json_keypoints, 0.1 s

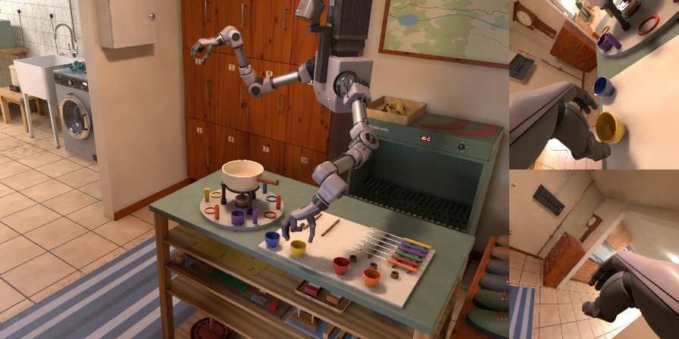R 644 -406 500, 46 -2 -89, 89 9 45, 30, tips 15 25 125, 22 69 125, 5 70 125, -11 40 66, -27 38 59. L 462 745 77, 14 28 -95, -90 43 0, 64, tips 15 -7 125, 24 -86 125, 5 -87 125, -11 -40 66, -27 -37 60. Base. Camera 981 1982 931, -25 -88 -41, -97 26 3
{"right": {"points": [589.1, -403.1, 607.2, 621.8, -407.7, 489.1, 666.0, -403.3, 511.7], "thumb": [15.0, 24.6, 124.8], "index": [22.5, 69.3, 125.4], "middle": [5.0, 69.5, 125.4], "ring": [-11.3, 40.1, 66.1], "little": [-27.1, 37.7, 59.3]}, "left": {"points": [445.4, 712.1, 191.3, 423.5, 763.5, 77.1, 499.7, 727.3, 77.4], "thumb": [15.3, -7.2, 124.5], "index": [24.1, -86.2, 125.5], "middle": [5.0, -87.1, 124.9], "ring": [-11.3, -39.8, 65.6], "little": [-27.0, -37.4, 59.6]}, "base": [0.0, 0.0, 0.000]}

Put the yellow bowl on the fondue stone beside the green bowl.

{"right": {"points": [589.1, -403.1, 607.2, 621.8, -407.7, 489.2, 666.0, -403.3, 511.8], "thumb": [15.1, 24.5, 124.7], "index": [22.1, 69.4, 125.3], "middle": [5.0, 69.6, 125.4], "ring": [-11.6, 40.6, 65.6], "little": [-27.1, 37.6, 59.0]}, "left": {"points": [446.0, 711.5, 187.6, 424.2, 763.0, 73.4, 500.2, 726.9, 73.6], "thumb": [15.4, -7.4, 124.5], "index": [23.6, -86.4, 125.5], "ring": [-11.4, -39.8, 65.7], "little": [-27.0, -37.4, 59.7]}, "base": [-0.1, 0.1, 0.000]}
